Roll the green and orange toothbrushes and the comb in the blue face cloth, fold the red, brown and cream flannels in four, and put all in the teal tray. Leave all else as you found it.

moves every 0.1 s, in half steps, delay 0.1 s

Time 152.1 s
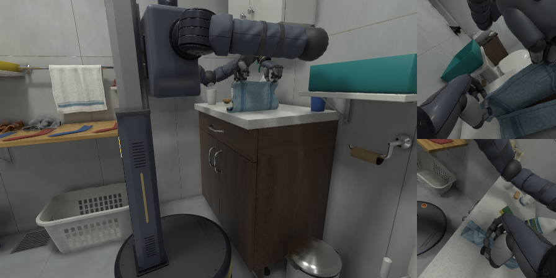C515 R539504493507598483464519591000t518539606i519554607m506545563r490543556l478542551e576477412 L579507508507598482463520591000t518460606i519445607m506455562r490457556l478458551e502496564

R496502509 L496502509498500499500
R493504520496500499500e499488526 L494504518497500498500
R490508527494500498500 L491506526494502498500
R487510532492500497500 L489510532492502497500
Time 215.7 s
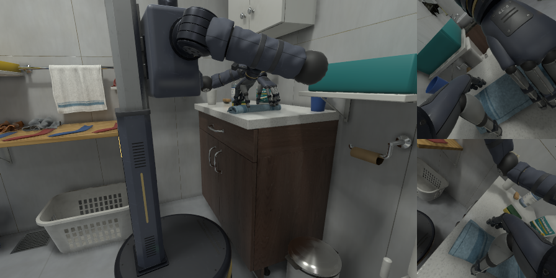C515 R540529499500600500462500593096t515488623i521604625m504606625r488607621l472605602e573495402 L571529512499600500463500593096t515512623i521395624m504394625r488393622l472398603e496503565

R500512497 L501512498501500498500
R500510500 L501510498
R500510500 L498510499
R500510500 L498510499
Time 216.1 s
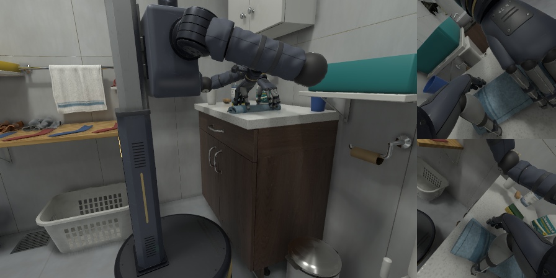C515 R540531499500600500463500593096t515488623i521604625m504606625r488607621l472605602e572496402 L571532512500600500463500593096t515512623i521395624m504394625r488393622l472398603e496505564

R501512498 L500510500
R501510498 L501508498
R500506500 L501506498
L500504500
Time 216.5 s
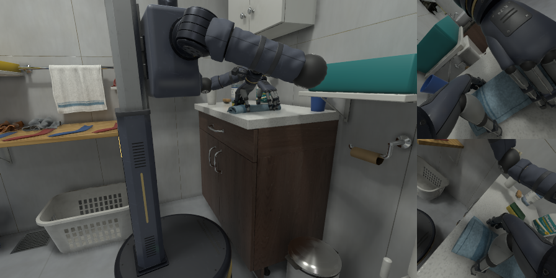C515 R540534499500600500463500593096t515488623i521604625m504606625r488607621l472605602e572497401 L571534511500600500463500593096t515512623i521395624m504394625r488393622l472398603e495505564

hold
R498500499
hold
hold
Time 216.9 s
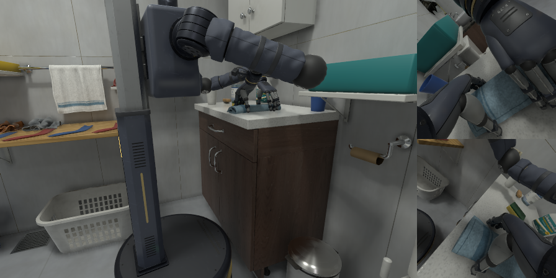C515 R540534499500600500462500593096t515488623i521604625m504606625r488607621l472605602e572497401 L571534511500600500463500593096t515512623i521395624m504394625r488393622l472398603e495506564

hold
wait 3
R501500498t500503501i500499500m500497500r500497500l500498501 L501498498i500503501m500501500r500504500l500501500
R502498497t500505501i500496500m500495500r500495500l500497502 Lt500495502i500505502m500502501r500508500l500503502
Rt500505501m500495500r500495500 L501498496t500497501m500504500r500502500l500501501
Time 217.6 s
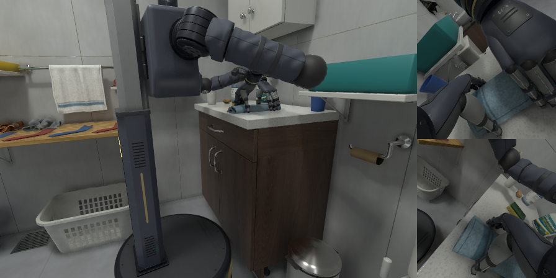C515 R540534498500600500463500593096t515490624i521600626m504604625r488604621l472603603e572497401 L572534511500600500463500593096t515512623i521397625m504395625r488398622l473401605e495505564

R501498496t500507502i500502500m500500501r500495500l500496502 L501498496t500495501i500505500m500505500r500504500l500501501
R501498496t500504500m500497500l500499501 Lt500494501i500501500r500503500
R501498496t500505500i500497499m500495500r500495500l500498501 L501498498t500495500i500503499m500505500r500504500l500503502
R501498496i500497499m500496499r500495500l500498501 L502498497t500496500i501502498m500505500r500504500
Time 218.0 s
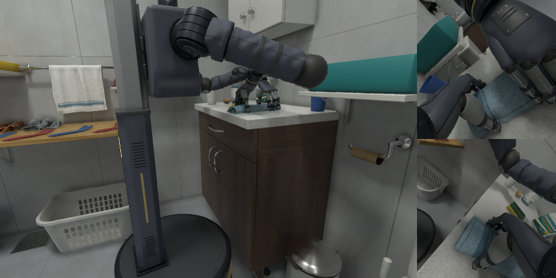C515 R541533497500600500463500593085t515498625i521597626m504599625r488597621l472599605e572497400 L572533510500600500463500593085t515504625i520405627m504401625r488402622l472403606e496505564

R502498497t500504500i500497500m500495500r500495500l500496502 L501498496t500496500i501505498m500505500r500505500l500503501
R502498497t500504500i500497500m500495500r500496500l500495502e502490497 L500498497t500495500i500501499m500505500l500503501
R501498496t500505500i500495500m500494500r500495500l500495502 L501498498i500505500m500505500r500505500l500503501
R501498496t500504500i500496500m500495500r500495500 L502498497t500496500m500505500r500505500
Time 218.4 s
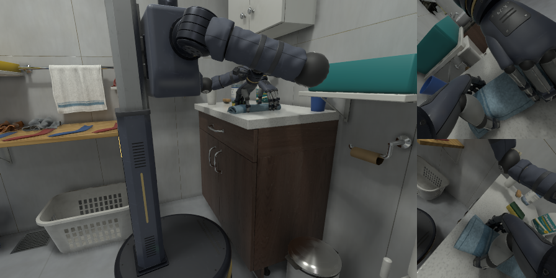C515 R541533497500600500463500593075t515503624i521592626m504593625r488591621l472593608e572495399 L572533510500600500463500593075t515499625i521410625m504407625r488408622l473411609e496505563

R501500496t500504500i500497500m500495500r500495500l500495502 Lt500496500i500505500m500505500r500505500l499502500
R502500494t500504500i500496500m500495500r500496500 L500500497t500496500i500504500m500505500r500505500
Rt500504500m500495500 L500500497t500496500m500505500
Ri500496500 Lt500496500
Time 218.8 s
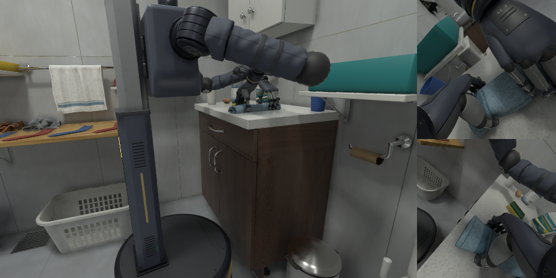C515 R541533496500600500462500593065t515507624i521588626m504587625r488587621l472588609e572495398 L572533509500600500463500593065t515494625i521414625m504414625r488414622l473415610e497505563

Rt500501500i500501500m500499500r500496500l500497500 Lt500496500i500503500m500501500r500506500l499502499
Rt500505500i500498500m500499500r500496500l500496500 Lt500493500i500505500m500502500
Rt500507500i500497500m500498500r500496500 Lt500493500i500505500r500506500l500503499
Rt500507500l500499499 Li500504500m500503500r500504500l500502499
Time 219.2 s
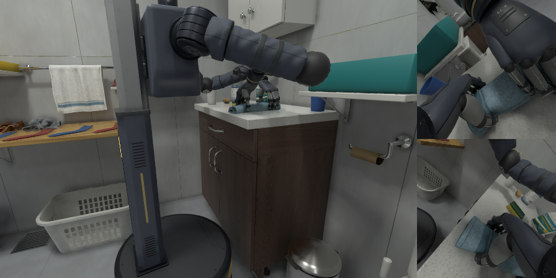C515 R541533496500600500463500593060t515511625i521586626m504585625r488583621l472584610e572495398 L572533509500600500463500593056t515488625i521419625m504415625r488419622l473418610e497505563

Rt500505500i500496500m500497500r500497500l500498500 Li500503500m500503500r500505500l500504500
Rm500497500r500496500l500496500 Li500503500m500503500r500504500l500504500
Rt500501500m500497500r500496500l500496500 Lm500503500r500504500l500504500
Ri500498500m500497500r500496500l500496500
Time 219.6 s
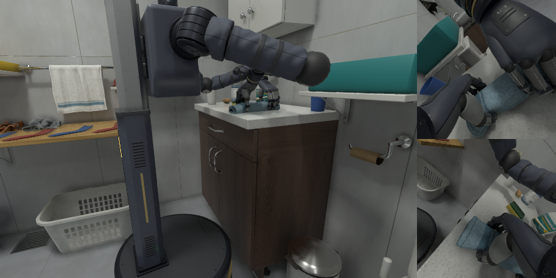C515 R541533496500600500463500593052t515515625i521583626m504582625r488579621l472581609e572495398 L572533509500600500463500593051t516486625i521422625m505419625r488424622l473423609e497505563

Li500501500m499502500r500503500l500502500
Rr500497500l500498500 Li500501500
Rm500499500l500498500 Lr500503500l500501500
Rm500499500 Li500501500m500501500l500501500
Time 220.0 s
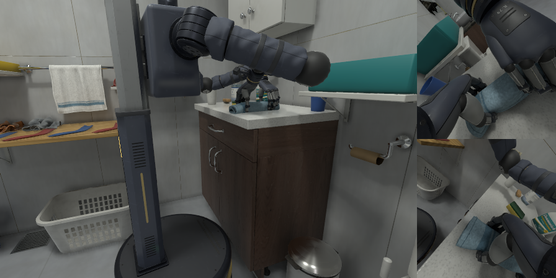C515 R541533496500600500462500593051t515515625i521581626m504580625r488576622l472578609e572495398 L572533509500600500463500593050t516487625i521423625m504421625r488426622l473425609e497505563

Rl500499500 Lr500501500
Rt500501500r500502500l500502500 Lr500496500l500495500
Rt500502500i500499500r500499500l500499500 Lt500496500i500502500m500501500r500501500l500501500
Rt500507499i500497500m500498500 Lt500491499i500504499m500502499
Rt500508499i500496500 Lr500504500
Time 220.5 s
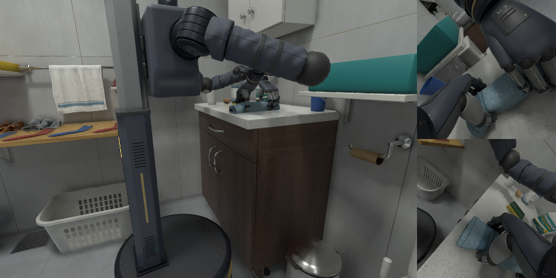C515 R541533496500600500462500593049t515516625i521580626m504579625r488576622l472578609e572495398 L572533509500600500463500593046t516484625i521424625m504422625r488426622l472425609e497505563

Rt500508499i500496500m500497500r500498500l500498500 Lt500493499i500504500m500502500r500503500l500502500
Ri500496500m500497500r500497500l500497500 Lt500497499r500503500l500502500
Rr500497500l500496500 Lt500499500i500502500
Rt500502500m500498500r500497500l500496500 Lm500502500r500503499l500502500
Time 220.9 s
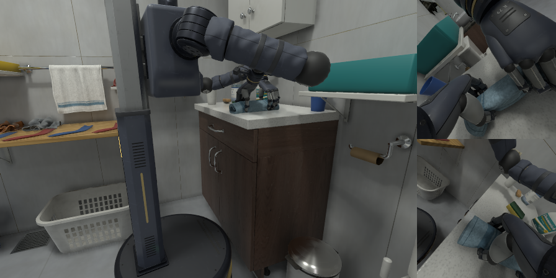C515 R541533496500600500462500593040t515521624i521576626m504576625r488573622l472576609e572495398 L572533509500600500463500593040t516480624i521426625m504424625r488428622l472427609e497505563

Rr500497500l500496500
Rt500501500 Lt499500500m500501500
Rm500499500 Lr500502500l500501500
hold
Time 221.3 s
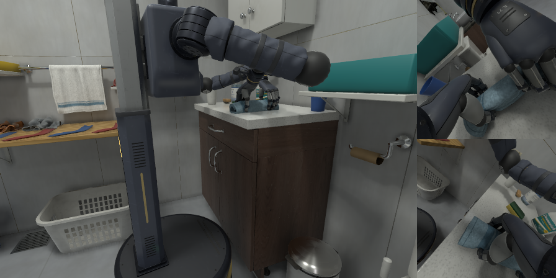C515 R541533496500600500462500593040t515520624i521575626m504575625r488571622l472574609e572495398 L572533509500600500463500593040t516481624i521427625m504425625r488429622l472428609e497505563

Rr500499500
Rl500498500
R501496498497500500500 L500498500498500499500
R501492498494500498500 L500494500494500498500
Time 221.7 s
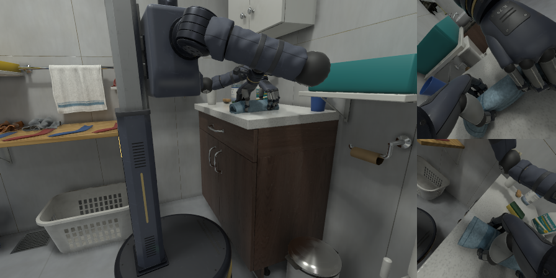C515 R542533496500600499462501593040t515520624i521575626m504574625r488570622l472573609e572495398 L572533509501600499463501593041t515482624i521427625m504425625r488430622l472429609e497505563

R500488500491500496500 L500488500490498497500
R499484502485500494500 L500484500485498494500
R500484500480500493500t500501500 L500484500481500492500
R501488498479502492500r500499500 L501488498479500492500
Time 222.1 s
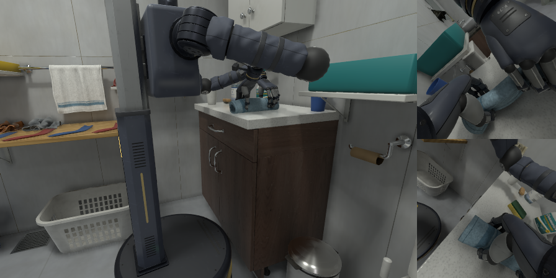C515 R542530495504599489462512592039t515521624i521575626m504574625r488570622l472572609e574490404 L573530509505599489462512592040t515481624i521427625m504425625r488431622l472429609e494507564

R500490497477500491500l500499500 L500490497479500492500
R500490497477500491500 L500492497479500492500
R501492498479500492500t500501500m500499500 L501492498477500491500
R501494498479500492500 L501494498477500491500
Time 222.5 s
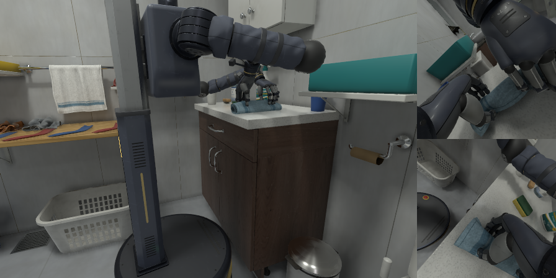C515 R542528494511595472464530588039t515521624i521575626m504574625r488569622l472571609e575485413 L573528507511595472464530588040t515481624i521428625m504425625r488431622l472429609e490512564

R500492497477500491500 L500496497479500492500
R500492497478500489500 L502494497479500492500
R501494498478500489500r500499500l500499500 L502494497477500491500t500502500i500495500m500498500r500492500l500491500
R501496498479500492500t500498500i500499500m500501500r500502500l500503500 L500498497479500492500
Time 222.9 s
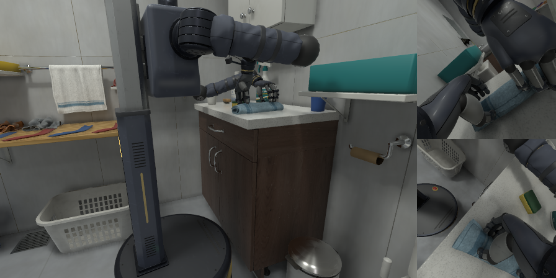C515 R543526493518587455467549581038t515522624i521575626m504573625r488569622l472571609e575479422 L574526506518587455467549581042t515482624i521425625m504424625r488427622l472424610e486517562

R500498497486500495500t500495500i500502500m500504500r500509500l500509500 L500500497487500493500r500493500
hold
R500500500 L500500497500500500500
hold
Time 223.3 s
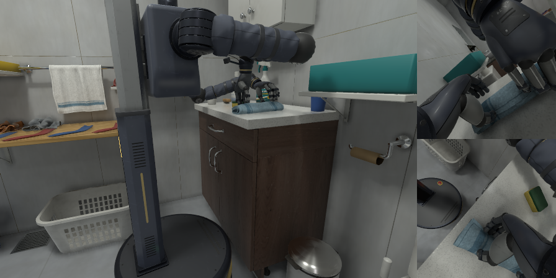C515 R543526492520585451468553579045t515517624i521577626m504577625r488578622l472580609e574478425 L574526506520585452468552579045t515483624i521423625m504423625r488422622l472420609e485519561

hold
hold
hold
hold
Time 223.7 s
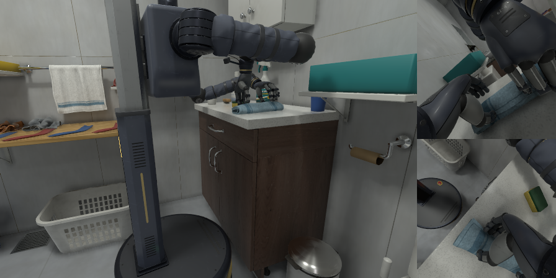C515 R543526493520585451468552579045t515517624i521577626m504577625r488578622l472580609e574478425 L574526506520585452468552579045t515483624i521423625m504423625r488422622l472420609e485519561

R499498502t500497500i500503500m500503500r500502500l500502500 L499498502t500504500i500497500m500496500r500496500l500496500
R498496506t500488500i500511500m500511500r500511500l500511500 L498496506t500512500i500488500m500488500r500488500l501491500
R497494508t500483500i500517500m500517500r500516500l500515498 L497494508t500517500i500484500m500483500r500484500l501487498
R498494506t500498500i500502500m500502500r500502500l500501500 L497494508t500502500i500498500m500498500r500498500l500499499
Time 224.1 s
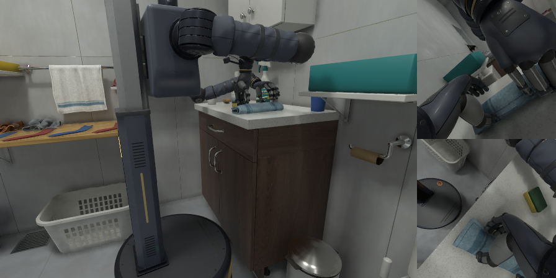C515 R542525494520585451468552579071t515504624i521590626m504590625r488590622l472592608e574478426 L573525507520585452468552579071t515496624i521410625m504409625r488409622l473409609e485519562

R498492503502500501500t500496500i500503499m500504500r500504500l500502499 L497492508502500501500t500504500i500496500m500496500r500496500l500496499
R496486505504500501500t500490500i500509500m500509500r500510500l500507497 L496490509506500502500t500510500i500490500m500490500r500490500l500492497
R494476508508500503500t500481499i500517500m500519500r500517500l499516493 L492480519512500504500t500518499i500482499m500481500r500484500l499484493
R491466513510500503500 L490472527515500506500
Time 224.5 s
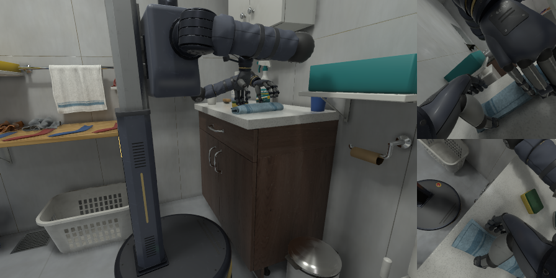C515 R541521495518587455467548581095t515492624i521602625m504602626r488602622l473597606e574477427 L572522511518589457466546582096t515508624i521397625m504397626r488398622l473402606e485516564

R488464513513498502500i500507498r500508499l499509495 L485466534517500507500r500492499
R486468512514498498500i500503499 L484466536517500507500l499495497
R486478505514496488500l499505497 L485472534513498507500
R487490501512494479500 L484478533511496505500
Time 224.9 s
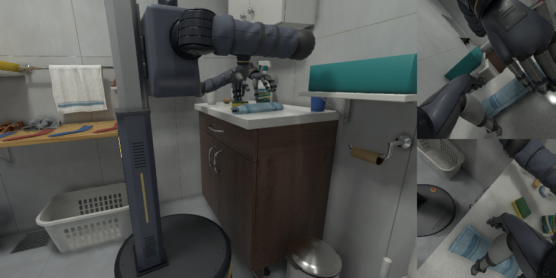C515 R539515498522591464467542585096t515488623i521605624m504606625r488607621l473601604e574474426 L569516518514593467464536586096t515512623i521394624m504394625r488393621l472399604e485509569

R487498498513494475500 L484480533509496504500
R486500499511494474500 L485482531508496503500
R487500498511494474500 L485482531506494505500
R485502497510494475500 L485482531506494505500
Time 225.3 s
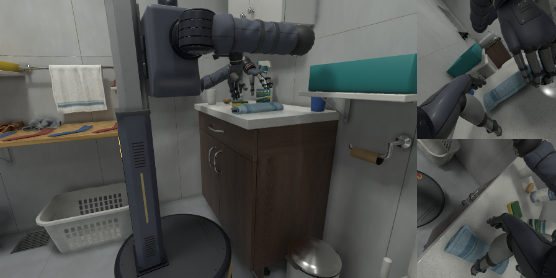C515 R537515498541587474471540587096t515488623i521606624m504606625r488607621l473601604e574471428 L565512525512596473459529587096t515512623i521394624m504393625r488393621l472399604e482505573

R485500497510494475500 L485480531508496503500
R487500498511496474500 L485480531509496504500
R487502498513494475500 L485482531509496504500
R487502498512494477500 L485482531508496503500
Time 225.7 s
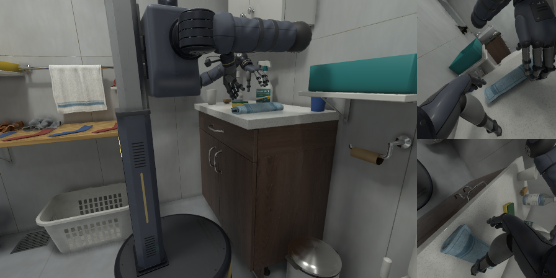C515 R534515498560578485475536590096t515488623i521606624m504606625r488607621l473601604e573468432 L561508533510598481456522587096t515512623i521394624m504393625r488393621l472399604e480501576

R490502497509496477500 L487482528508496503500
R490500497508496479500 L488486523505496504500
R494500498506496485500 L491492516503498502500
R496500499503498492500 L496494509503498502500
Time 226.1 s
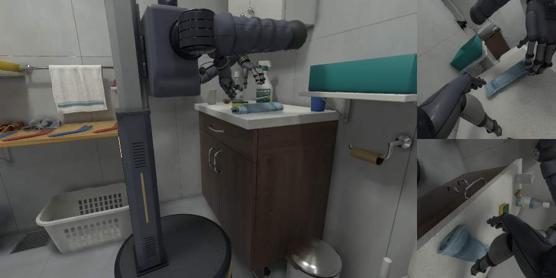C515 R533515498571570491478534591096t515488623i521606624m504606625r488607621l473601604e571466436 L559505538509598484453518586096t515512623i521394624m504393625r488393621l472399604e478498579

hold
hold
L500500500
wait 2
R503500500502500501500 L496496502500496500500
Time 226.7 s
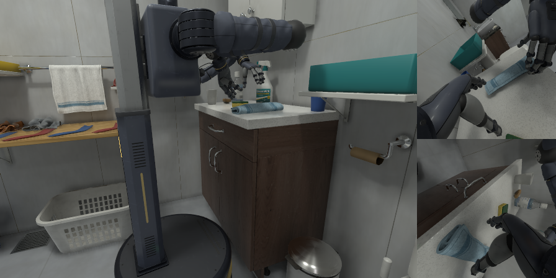C515 R533515498571570491478535591096t515488623i521606624m504606625r488607621l473601604e571466437 L559505538508599485452517586096t515512623i521394624m504393625r488393621l472399604e478498579

R507500500501498506500 L493492507500492500500
R513500499502498511500 L485488514500484500500
R520498500504500515500 L478484521502476501500
R526496499503500520500e517508448 L471478526502470501500
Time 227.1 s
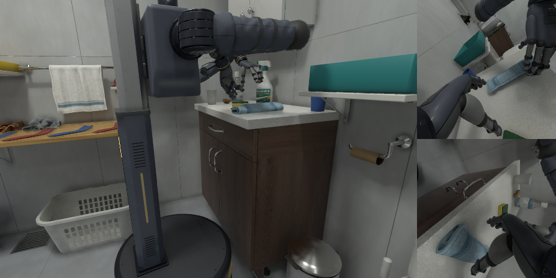C515 R535515498565575493475531592096t515488623i521606624m504606625r488607621l473601604e573468430 L556502541509599486442517580096t515512623i521394624m504393625r488393621l472399604e472497581

R528498498504500522500e515508442 L467476528502466501500
R529498501505500524500 L466474530502466501500e442476522
R529498501504500522500 L469474529500466500500
R530498499504500522500 L469474529502466501500
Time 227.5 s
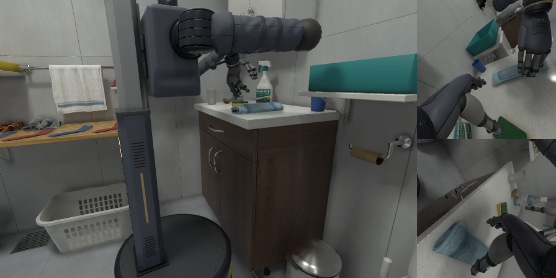C515 R541515498552586495470524592096t515488623i521606624m504606625r488607621l473601604e576470418 L549497548512599490423516562096t515512623i521394624m504393625r488393621l472399604e460492586

R528500498504498522500 L469476529502466501500
R527502500504498522500 L470478528502466501500
R524504500503498520500 L470482525500466503500
R523506499502498518500 L469482522500464500500
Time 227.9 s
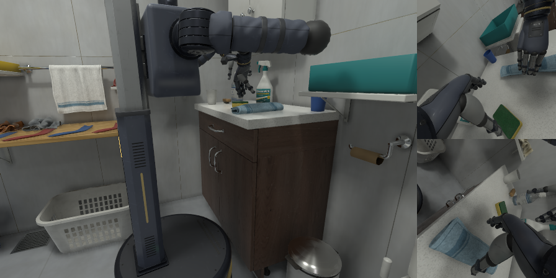C515 R546516498537593497465517592096t515488623i521606624m504606625r488607621l473601604e577474409 L542492554513599494410514540096t515512623i521394624m504393625r488393621l472399604e449487588

R523510499500498517500 L469484522500464500500
R522512501501498516500 L470484521500466500500
R520512500501498516500 L472484519500466500500
R520512500501498516500 L473486517500466500500
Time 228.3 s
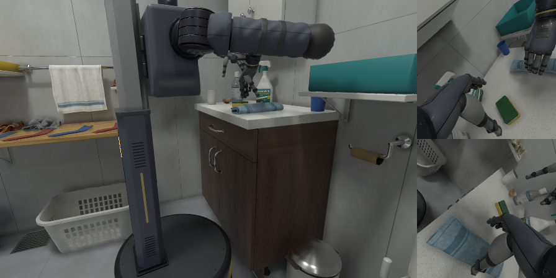C515 R551518498523597498461511592096t515488623i521606624m504606625r488607621l473601604e576478404 L535488559515599498402515511096t515512623i521394624m504393625r488393621l472399604e439481589

R520510500502496514500 L472488519500466500500
R520510500501496516500 L470486518500466500500
R520512500501498516500 L470486518499464502500
R522512501501498516500 L472486519499464502500
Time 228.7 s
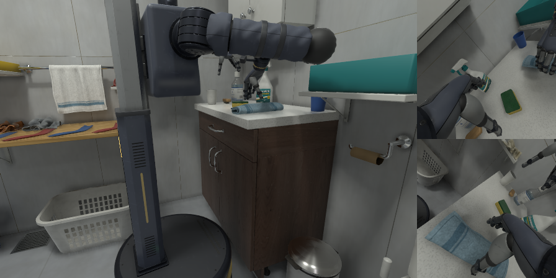C515 R555521498513599500459506591096t515488623i521606624m504606625r488607621l473601604e576481401 L529486563515599501402515487096t515512623i521394624m504393625r488393621l472399604e432476589

R523512499501498516500 L473486520500466500500
R520510500501498513500 L476488517500470500500
R516508499502498511500 L478488514502474501500
R510506500501498508500 L483492510502482501500
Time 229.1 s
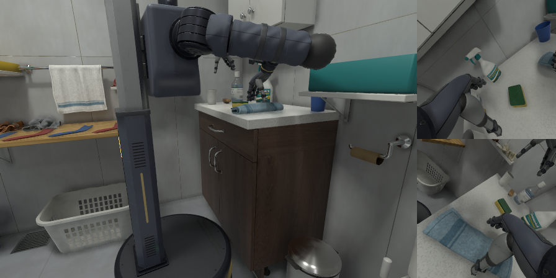C515 R558523498502600501457501590096t515488623i521606624m504606625r488607621l473601604e575485399 L524483567514599505408515465096t515512623i521394624m504393625r488393621l472399604e429473588

R507504500 L491496506500490500500
R502502501499500502500
L499500502499498502500
L500500500
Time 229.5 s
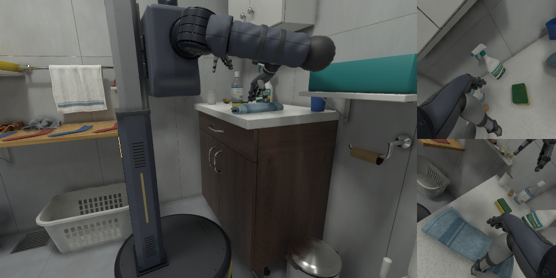C515 R559523498500600500456500590096t515488623i521606624m504606625r488607621l473601604e575485399 L522482568513599505409514460096t515512623i521394624m504393625r488393621l472399604e428473588

hold
hold
R501502498
R500504500
R500508500
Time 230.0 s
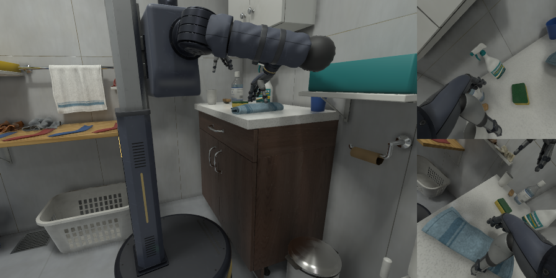C515 R559524498500600500456500590096t515488623i521606624m504606625r488607621l473601604e575485399 L522482568513599505409514460096t515512623i521394624m504393625r488393621l472399604e429473588

R500510500
R501512498
R501512498
R498512499
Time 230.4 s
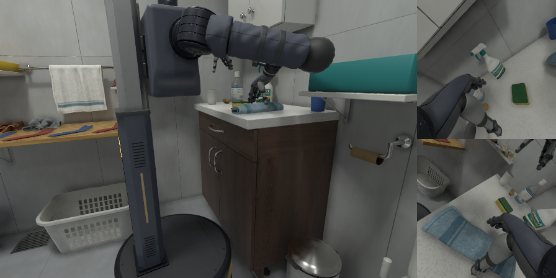C515 R559526498500600500456500590096t515488623i521606624m504606625r488607621l473601604e575487399 L522482568513599505409514460096t515512623i521394624m504393625r488393621l472399604e429473588

R498510499
R500510500
R501510498
R500512497
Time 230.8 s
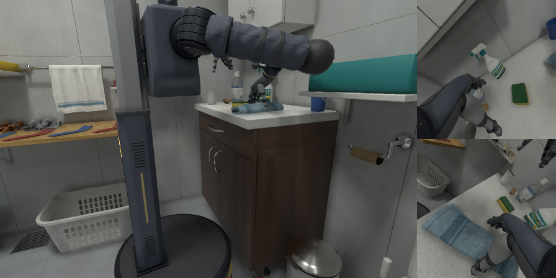C515 R559529498500600500456500590096t515488623i521606624m504606625r488607621l473601604e574488399 L522482568513599505409514460096t515512623i521394624m504393625r488393621l472399604e429473588

R500512500
R500510500
R500510500
R498512499
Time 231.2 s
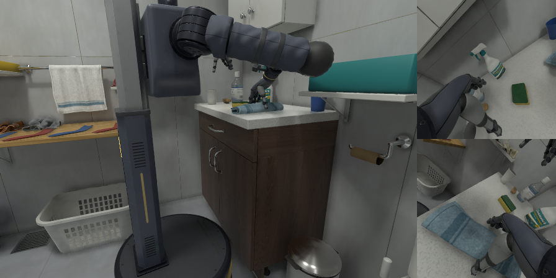C515 R559531498500600500456500590096t515488623i521606624m504606625r488607621l473601604e574489399 L522482568513599505409514460096t515512623i521394624m504393625r488393621l472399604e429473588

R498512499
R501510498
R501510498
R500508500
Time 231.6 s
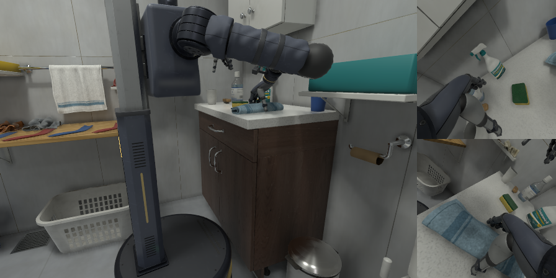C515 R559534498500600500456500590096t515488623i521606624m504606625r488607621l473601604e573491398 L522482568513599505409514460096t515512623i521394624m504393625r488393621l472399604e429473588

hold
hold
Rt500505502i500498501m500499500r500497500l499500500
Rt500507502i500499500r500495500
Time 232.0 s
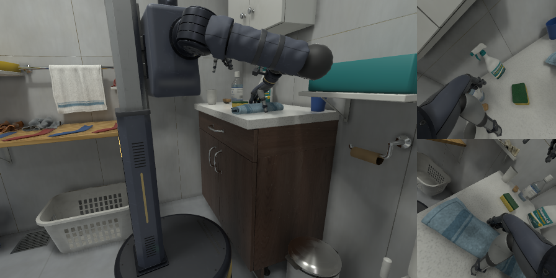C515 R559534498500600500456500590096t515490624i521605625m504606625r488605621l472600605e573491398 L522482568513599505409514460096t515512623i521394624m504393625r488393621l472399604e429473588

R500500500t500511503i500497501m500498500
Rt500501500i500497501m500496500l500502499
Rt500501500i500496501m500499500r500496500l500499500
Rt500503500i500495501m500499500
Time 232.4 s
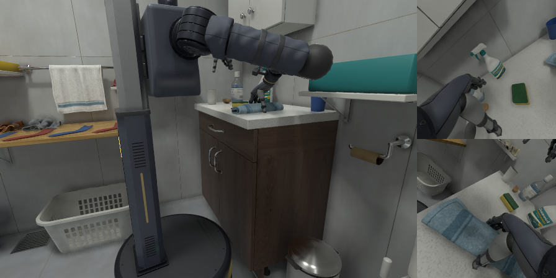C515 R559534498500600500456500590092t515495625i521601626m504603625r488601621l473599605e573491398 L522482568513599505409514460096t515512623i521394624m504393625r488393621l472399604e429473588

Rt500506501i500495501m500499500r500496500
Rr500497500l499501500
Rt500503500i500497500
Rt500502500m500499500
